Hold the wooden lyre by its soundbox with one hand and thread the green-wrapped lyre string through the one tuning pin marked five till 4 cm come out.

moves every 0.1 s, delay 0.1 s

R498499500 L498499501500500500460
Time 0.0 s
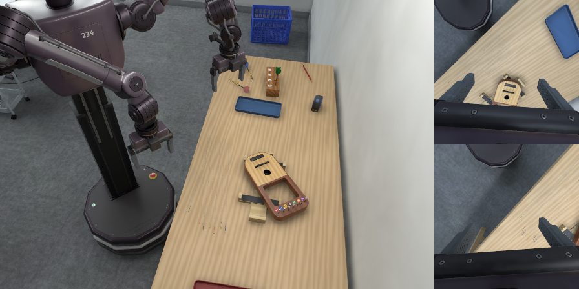C548 R451702421500600500583500556110e387587417 L512684495500600500583500555110e485594562

R497498496500504499500 L501503497498503499460e501499497
R494497490501509497500 L505508492495507498460
R490496480502516495500 L511515485491512497460
R486494471504524493500 L517522477487518496461e508513501
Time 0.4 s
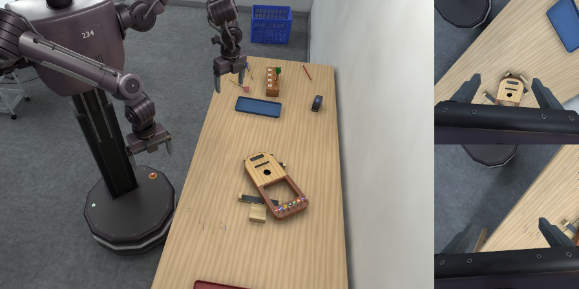C548 R449701416504600501590496543110e382587412 L515688492502600493589502546075e486595562

R485493466505529492500 L520526473485521495500
R485493464505530492500 L520527473485522494500
R485493465505530492500 L520526473485523494500
R485492466506529492500e461514475 L520524473486523494500
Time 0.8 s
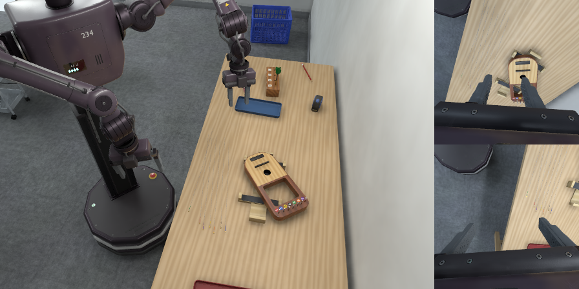C548 R443698401518598504598482499110e365589400 L525700480502595470599502514050e490603562

R485493466507529493500e459521474 L520520473489524495500
R485493465508529493500e458526476 L521515471492525495500
R486494469508524494500e465521483 L520511476494521495500
R489495477506518495500 L514506485497515497500e509583489
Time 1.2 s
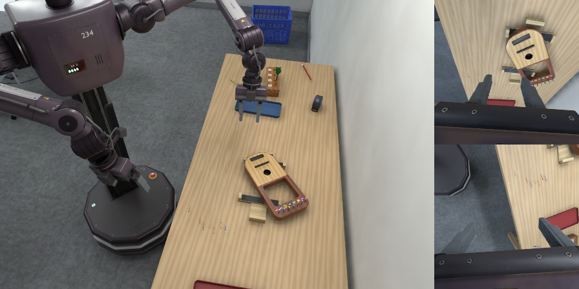C548 R437696386530595506587475457110e347598390 L534708467496591458598495479050e498624558

R492495484505514496500 L509503491500512498500
R493495487505512497500 L505502490500512498500
R492496484505513497500 L506502488500512497500
R491497481506514496500 L508501485501514497500
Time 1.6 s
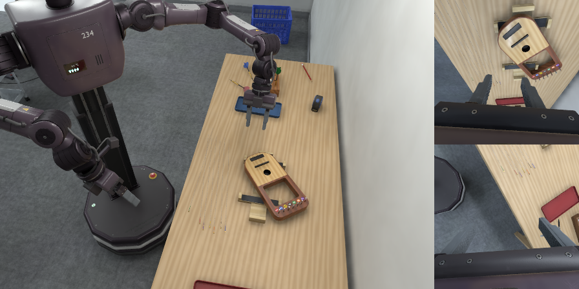C548 R434694379536593506575475438110e339601388 L539710463491590458592492462050e500646550

R490496479507515496500 L509500482503515497500e512509459
R490495479507515496500 L510499482503516497500e514492460
R490495480507516496500 L513499484502516497500e513483461
R490495480508516496500 L513499485502516497500e512479458
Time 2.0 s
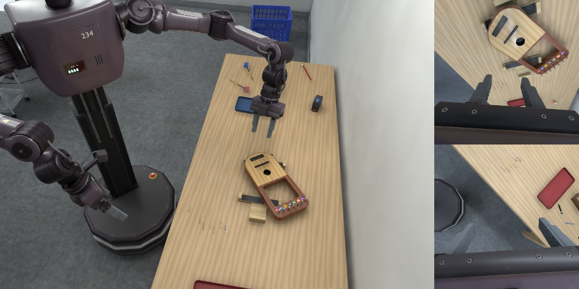C548 R430692369543590507556479420110e331605387 L544711455484592465580491440050e505645534

R490494479509516495500 L514499484502516496500e509478455
R491495481508515496500 L513498485502514496500e506480454
R492496484507512497500 L510498488502512497500e502484456
R493497487506510497500 L508499491502510498500e497488458
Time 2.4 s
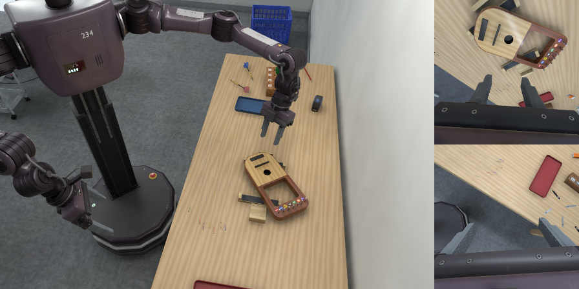C548 R427690361550587508536487408110e325608387 L550710448481594472564490424050e508637516

R493496488505510497500 L506501492502509498500e496489457
R494495488505509497500 L504503491502510499500e490489446
R493497488506509497500 L506500491502509498500e482493436
R493498489505508498500 L508496491501507496500e482498447
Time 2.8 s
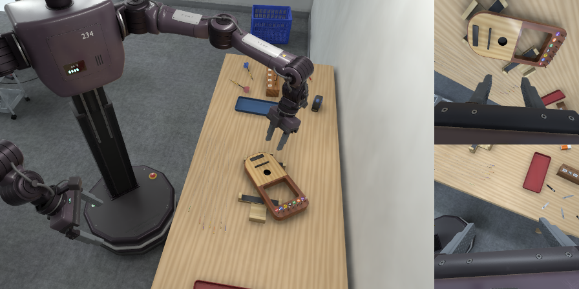C548 R425689355554584507522494403110e322611387 L554712444478595477552491415050e504632495

R495497491504507498500 L505496493500507496500e485502466
R496497493503506498500 L504498496501506498500e492499483
R496497495503505499500 L502499498501505499500
R497498498 L498500503501503500500
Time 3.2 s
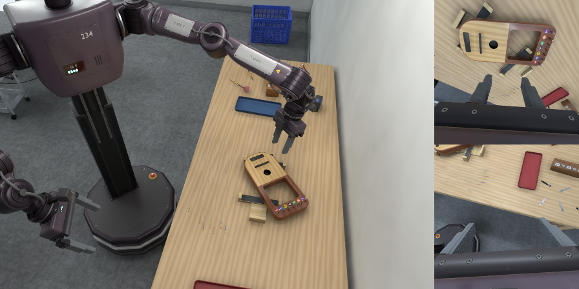C548 R423688351557582507513500401110e320612387 L557710440480596480543490410050e500631486

R499499500
hold
L497500502
hold
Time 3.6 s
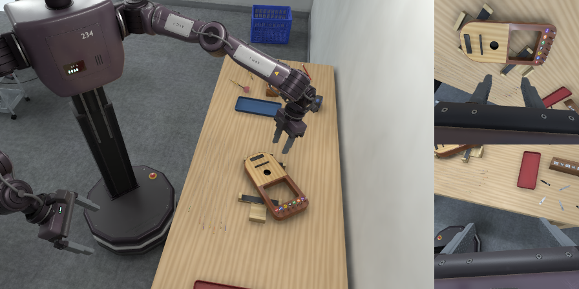C548 R423688351557582507512500401110e320612387 L557711441480596480543491410050e500631486

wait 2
R498499502
hold
R498499501
hold
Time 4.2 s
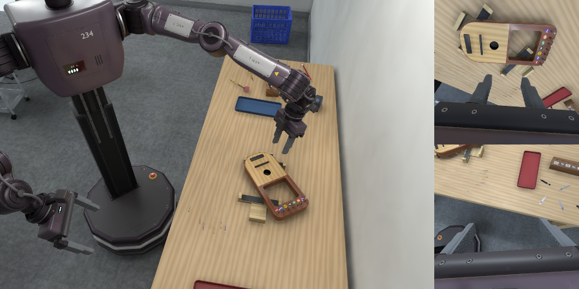C548 R423688351557582507512500401110e320612387 L557711441480596480543491410050e500631486

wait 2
R499503501e503504499 L497503502e499505498
R499509501e503511499 L497509502e499511498
R499516501e503517499 L497516502e499518498
R499522501e504521499 L497521501e499523498
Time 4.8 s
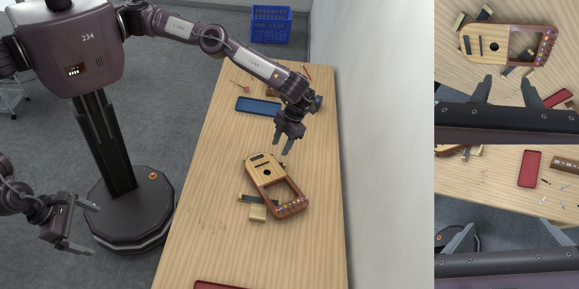C548 R423692351557582507512500401110e320616387 L557715441480596481543491410050e500635486

R499526501e504524498 L497526501e499526498
R499523501e503523499 L497523502e499525498
R499521500e503522499 L496521502e499524498
R498521501e503523499 L497521502e499524497
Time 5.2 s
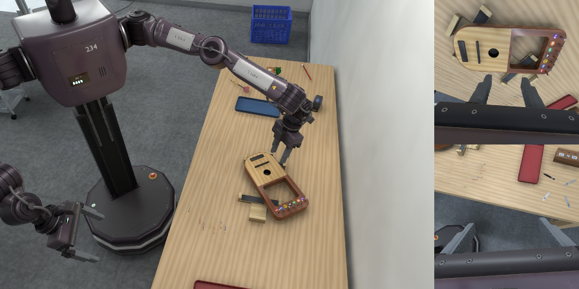C548 R423703351557582507512500401110e320626387 L557726441480596480543491410050e500645486

R498521501e503522499 L497520502e498523497
R499519501e504520499 L497519502e499522497
R499518501e504520499 L497518502e499521498
R499519501e503520499 L497518502e499521498
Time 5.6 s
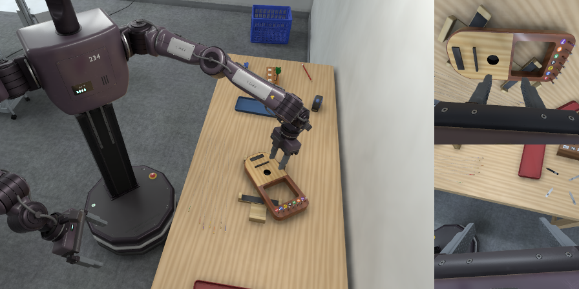C548 R423712351557582507512500401110e320636387 L557735441480596481543491410050e500655486

R499519501e503520499 L497518502e499521498
R499518501e504520499 L497518501e499521498
R499517501e503520499 L497517501e499521498
R499514500e503519500 L497513502e499519498
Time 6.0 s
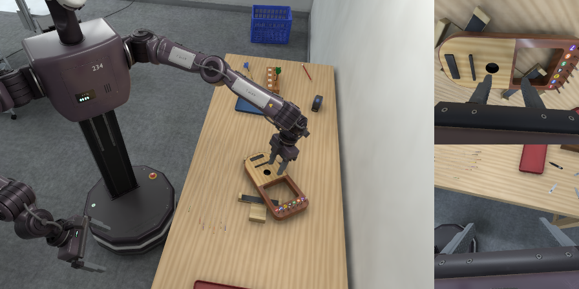C548 R423721351557582507512500401110e320644387 L557744441480596481543491410050e500663486

R499508500 L497507502e500512498
Le499505498
hold
hold
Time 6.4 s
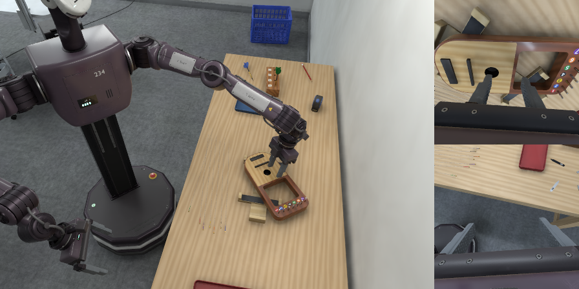C548 R423723351557582507512500401110e320647387 L557745441480596480543491410050e500666486

R499500501
hold
L496502501
L495507500
L494512499
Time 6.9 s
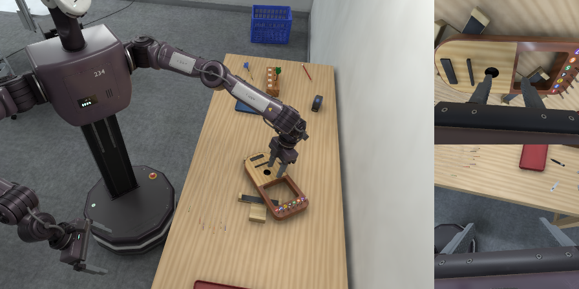C548 R423723351557582507512500401110e320647387 L557746441480596480543491410050e500667486

L493516498500500499500
L493518498
L494516499
L494513499
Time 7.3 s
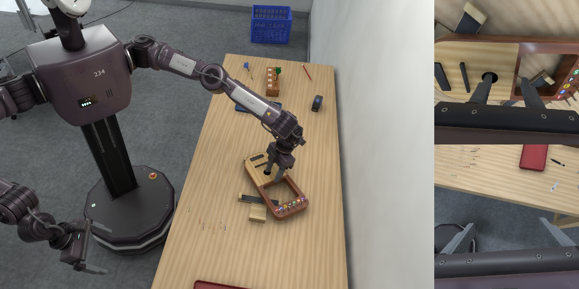C548 R423723351557582507512500401110e320647387 L555754439480596481543491410050e499671486

L495508500
L496504501
hold
hold
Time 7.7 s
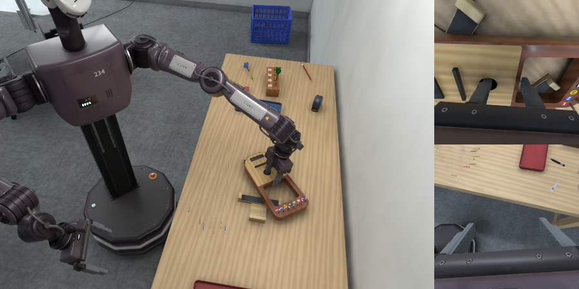C548 R423723351557582507512500401110e320647387 L555757439480596481543491410050e499672485

L497499501
hold
hold
hold
L497499502500500500460
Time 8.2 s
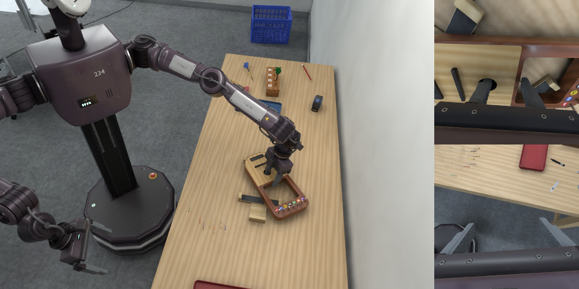C548 R423723351557582507512500401110e320647387 L555758438480596481543491410050e499672485

L497499502500500500460
L497499502500500500460
hold
L497498501500500500460
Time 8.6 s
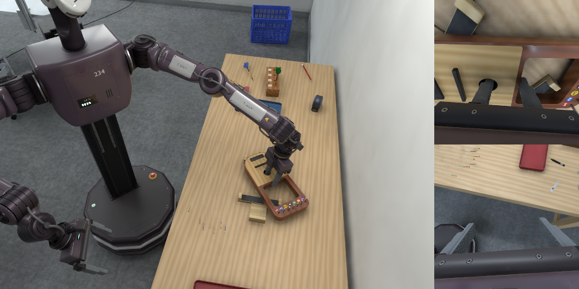C548 R423723351557582507512500401110e320647387 L555758439480596481543491410041e499672485

L497498501500500500490
L497498501500500500490
L497498501500500499490
hold
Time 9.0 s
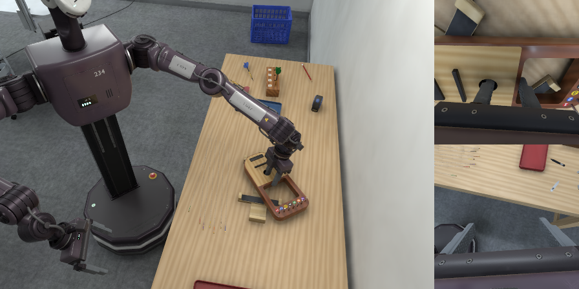C548 R423723351557582507512500401110e320647387 L555758438481596482543491410041e499672485

L497498502499500500500
hold
L497499502
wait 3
L497497502
L497494502
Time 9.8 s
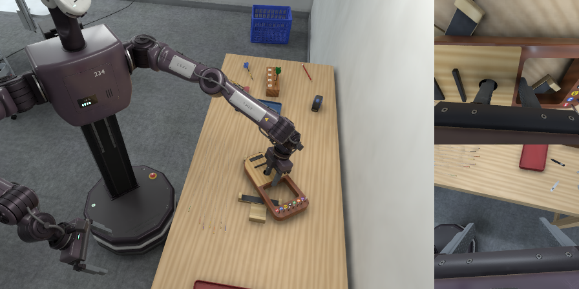C548 R423723351557582507512500401110e320647387 L555758438481596482543491410041e499672485

L497489501
L497484501
L497480502
L497478503e503486505
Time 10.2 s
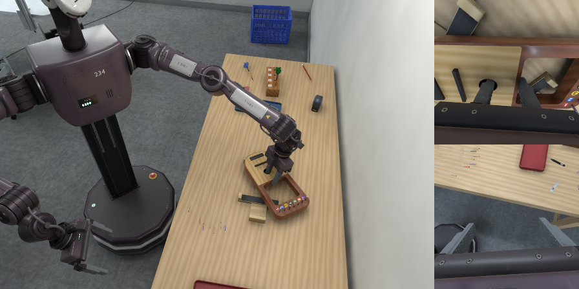C548 R423723351557582507512500401110e320647387 L555753438480596481543491410041e500669486

L497481502e503487504
L496486502e500493500
Le499498498
hold
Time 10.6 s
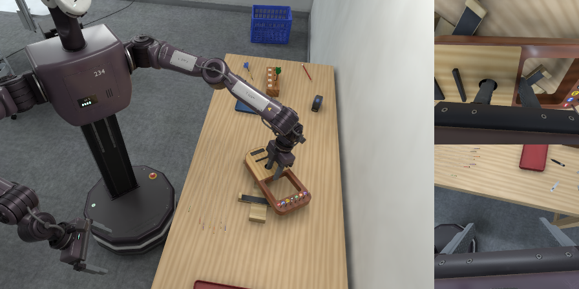C548 R423723351557582507512500401110e320647387 L555747438481596481543491410041e501665488

L497498502
hold
L496498501
L489498495500497500500e502498504
L481499488501494500500e506493512
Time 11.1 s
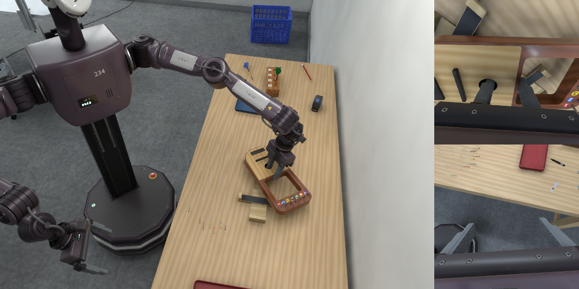C548 R423723351557582507512500401110e320647387 L554747438481596481543491410041e502664490

L471498478501490500500e507493516
L463497470500486499500
L461497467500485499500
L463498468501486500500
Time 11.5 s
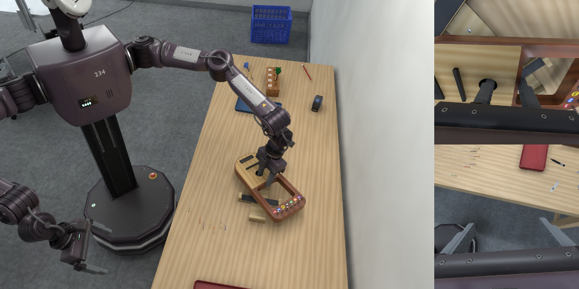C548 R423723351557582507512500401110e320647387 L542747427485597479559491419041e505662498

L462499467501486500500
L461499466501485500500
L462499468501485500500
L464499470501486500500
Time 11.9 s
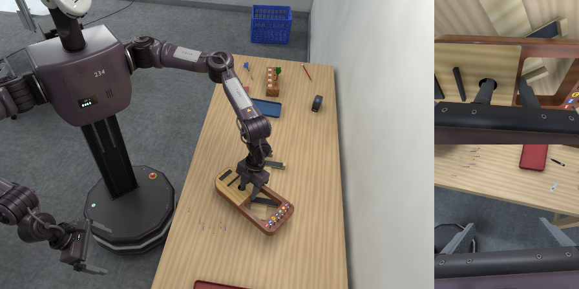C548 R423723351557582507512500401110e320647387 L526748412491597479575493435040e503664493

L463498469500486500500
L462499467500485500500
L461499466500485500500
L461499466499485500500e481503468
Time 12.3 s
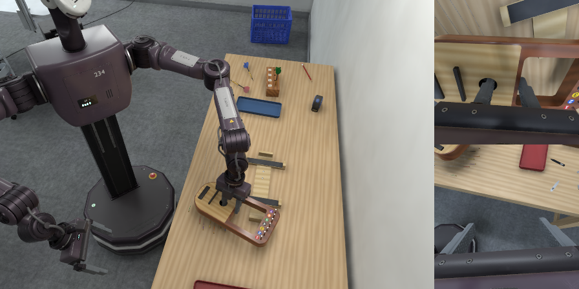C548 R423723351557582507512500401110e320647387 L510748397496597478588493454040e498667483

L463498468498485499500e480503468
L465498469498486499500e477503467
L464500469499486500500e471504465
L463499467499485500500e465504463
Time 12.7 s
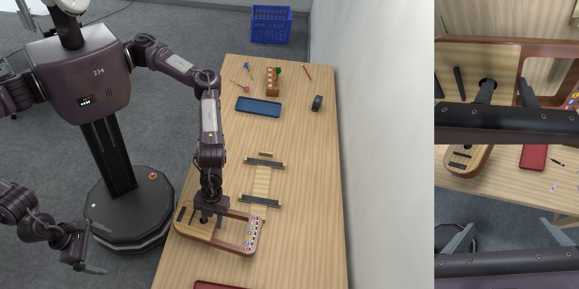C548 R423723351557582507512500401110e320647387 L494749382502597476597492475040e489668470

L462497467499484500500
L463499469498485500500
L469502475498488500500
L477506482499491500500
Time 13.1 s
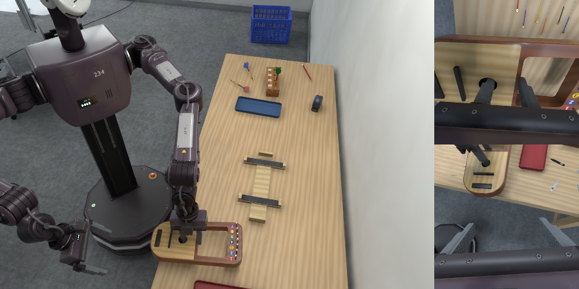C548 R422723351557582507512500401110e320647387 L478749367507597476600492499040e471670456

L488512490499495499500
L494517497499498499500
L499517502
L500513503
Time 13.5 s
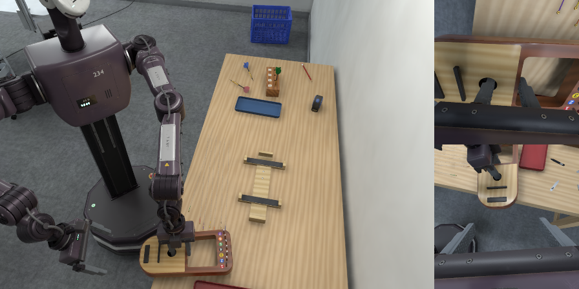C548 R423723351557582507512500401110e320647387 L473756362510597476599492506040e462674452

L500509504500500500500
L499505504
L499503504
L499503503
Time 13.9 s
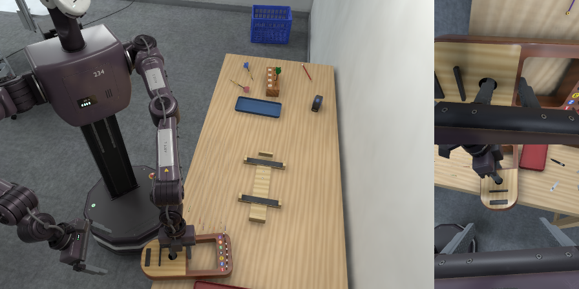C548 R423723351557582507512500401110e320647387 L473760362509597477600493506040e458675450

hold
hold
hold
hold
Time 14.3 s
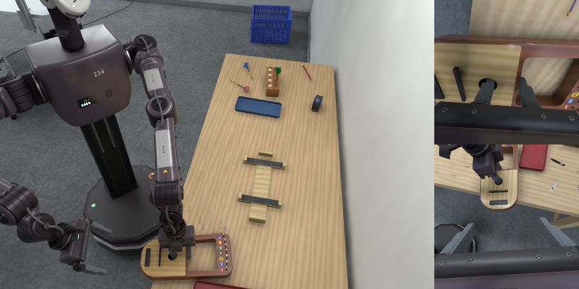C548 R423723351557582507512500401110e320647387 L473760362509597477600493506040e457676450

L499497505499501500500
hold
hold
L500498504500500500500
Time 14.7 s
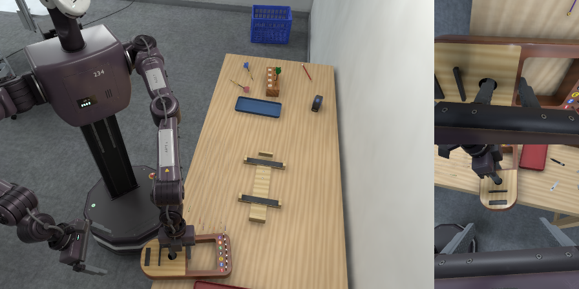C548 R423723351557582507512500401110e320647387 L473760362508597477600493505040e460676451

hold
R500499502500500499460 L499498503500499500511
R500499502500500500460
R500499502500500500460
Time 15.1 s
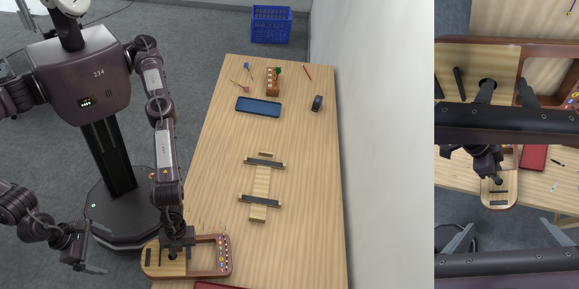C548 R423723351557582507512500401105e320647387 L473760362508597478600493506040e455676449

R500499502499500500462 L500498505
hold
hold
R501499501 L499499505
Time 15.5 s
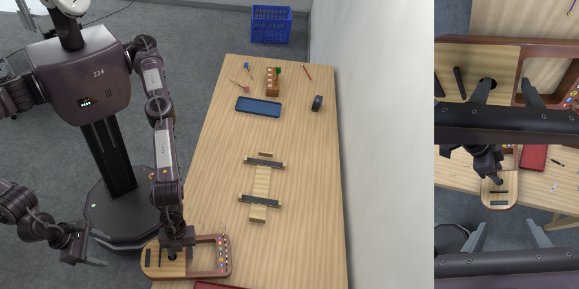C548 R423723351557582507512499401067e319647387 L473760362508597477600493506051e456676450

R503500501500501500500 L499497505499500499500
R507502502 L499494506499499499500
R512504502 L499485510
R515505502 L498477514500500500500
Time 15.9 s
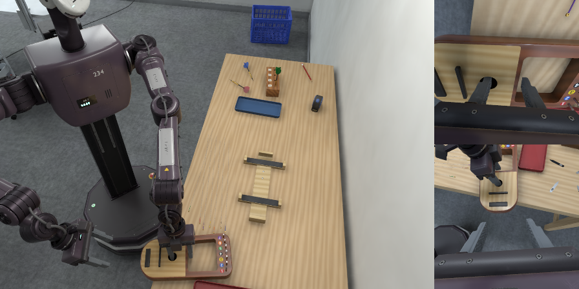C548 R425724351557582506511500401067e322648387 L473757363509597476599492507051e464674452

R515505502500501500500 L500476520
R515505502 L501480527501501500500
R515505501 L503485536502502501500
R515505502500501500500 L504488542502503501500e535496528
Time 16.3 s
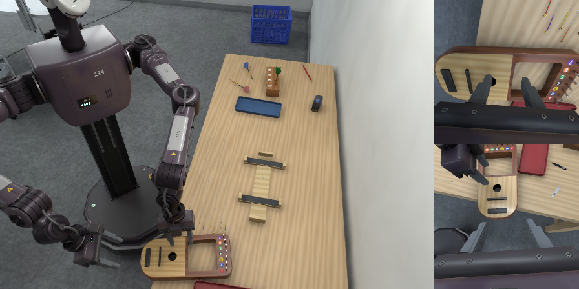C548 R432727351557582506511500401067e328649385 L473749374509597477600492505051e480671462

R514506502 L507493548503503501500e534490531
R514505502 L508496551503502501500e531487532
R515505501 L508498554503502501500e529482535
R515505501500501499500 L508499556503503501500e526483536
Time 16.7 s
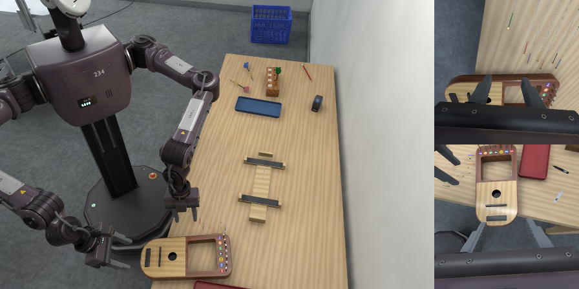C548 R439730351557582506510500400067e334650384 L477746395508598480600492501051e495665478

R514505502e510503499 L508499555504503501500e522488537
R514506502499501500500e517505499 L508499553504503502500e518487536
R514506501 L508498554504503502500e516490539
R513506501500501500500 L509497556503503501500e514494543
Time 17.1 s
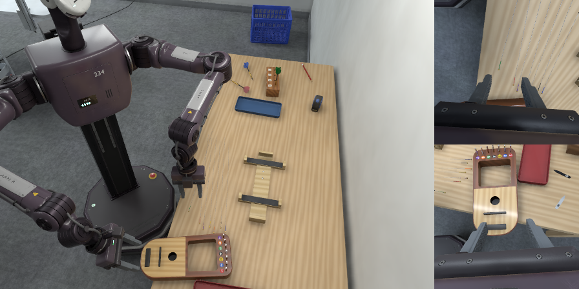C548 R445733351557582505509500400067e340652384 L481746419506599484600494497051e504660496

R512507501 L509499557503503501500
R512506501 L508498556503503501500
R511506501 L508497553504503501500
R509507501500501500500 L508498552504503501500
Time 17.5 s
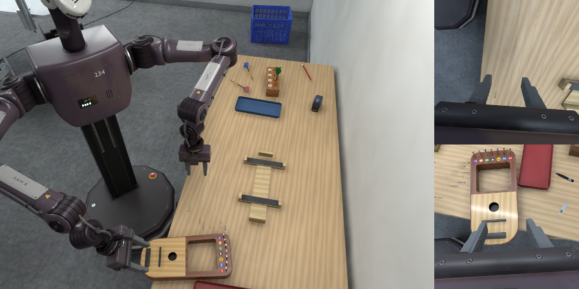C548 R451736351557582504508500400067e346655384 L485745443504599488600495492051e508660518

R509508501 L508498553503503501500
R509508501 L509498555503502500500
R509508502 L508498553503502500500
R507507501 L507498548503503501500
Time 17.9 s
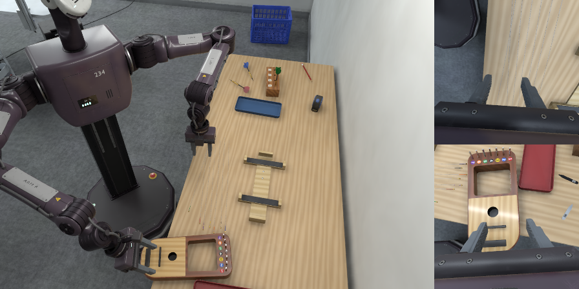C548 R455740352557582504507500400067e351657384 L489744466503600492599496488051e505662541

R505505500 L505498535
R502504500 L502498524502501500500
R501503500 L502498519502501500500
R501503500500501500500 L502498518
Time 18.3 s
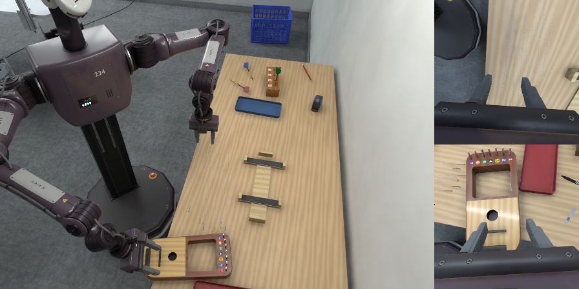C548 R457742352557582504507500400067e354659384 L491744479502600494599498485051e500664554

R502502500 L502499518501501500500
R502502501 L502500522502501500500e491499516
R502506501e505501501 L504502530502502500500e486496522
R503509501e508507501 L505506534502502500500e482495526
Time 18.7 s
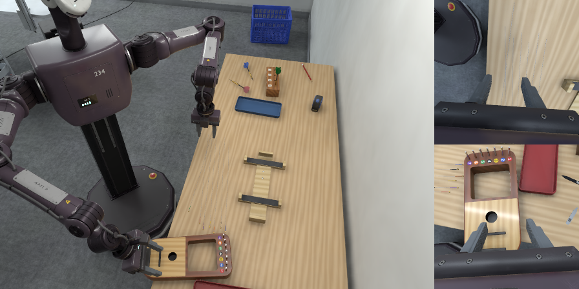C548 R459744352557582504506500400067e356659385 L492744489501600496599498483051e495664563

R503511501 L504513533503502501500
R503509500 L503517525502502501500
R502507500 L502518513502502500500
R501505500 L500516504
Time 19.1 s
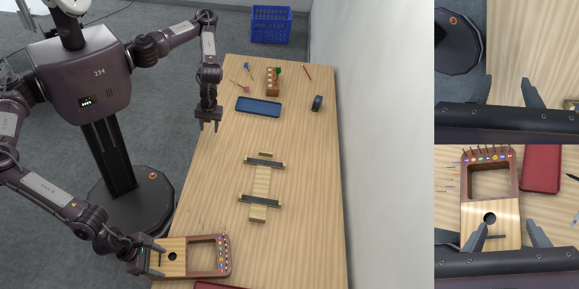C548 R461749352557582504506500400067e358663385 L494751500500600500598500480051e489663570

L498508500
hold
hold
L499499501
